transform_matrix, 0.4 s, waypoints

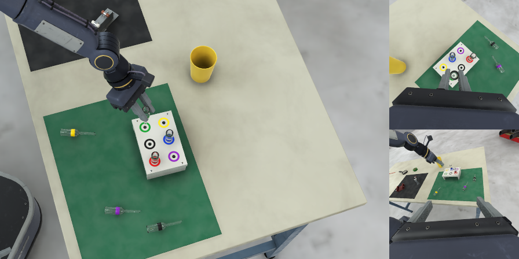R 394 -79 290, 43 70 -56, 77 -61 -18, 110. L 580 338 156, 51 -12 -85, -24 -97 0, 19. Camera 806 -263 1597, -6 38 -92, 94 33 8
right matrix: 0.470 0.769 0.433 0.394 0.357 -0.615 0.704 -0.079 0.807 -0.176 -0.563 0.290; gripper: 0.110
left matrix: 0.830 -0.236 0.506 0.580 -0.201 -0.972 -0.124 0.338 0.521 0.002 -0.854 0.156; gripper: 0.019

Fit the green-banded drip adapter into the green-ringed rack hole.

right matrix: 0.469 0.770 0.433 0.394 0.357 -0.614 0.704 -0.079 0.808 -0.175 -0.563 0.290
left matrix: 0.831 -0.233 0.505 0.578 -0.199 -0.973 -0.120 0.340 0.519 -0.001 -0.855 0.142; gripper: 0.015
